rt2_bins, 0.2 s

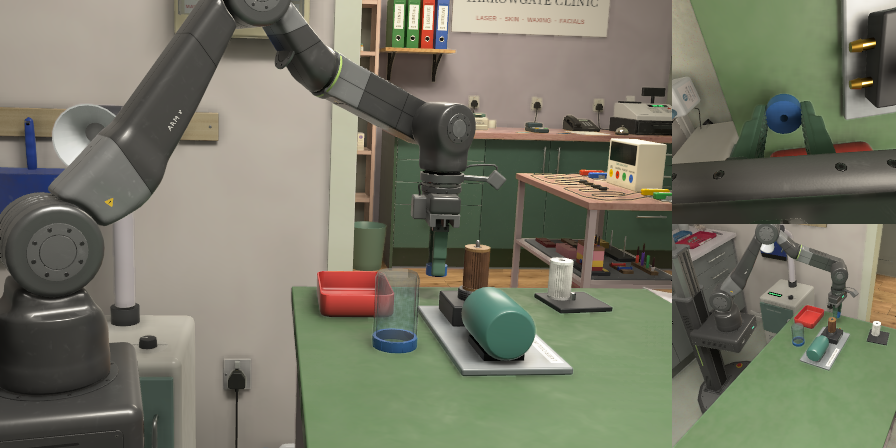R 645 86 57, -1 0 -100, -27 -96 0, 31. Camera 136 -1023 352, 28 94 -19, 96 -28 3

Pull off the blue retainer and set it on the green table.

0 128 128 110 128 128 128 255
